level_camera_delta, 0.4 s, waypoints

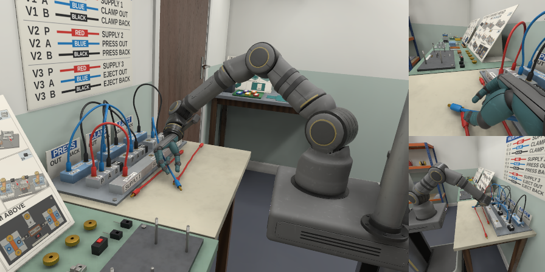R -67 364 782, 38 74 -55, -80 -4 -60, 10, tips 13 23 104, 13 56 105, 5 37 62. Base. Camera 402, 2 31 95, 100 -7 0

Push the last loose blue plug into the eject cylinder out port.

R519517472517516512501t500501500i499501500m500500500 B500500500
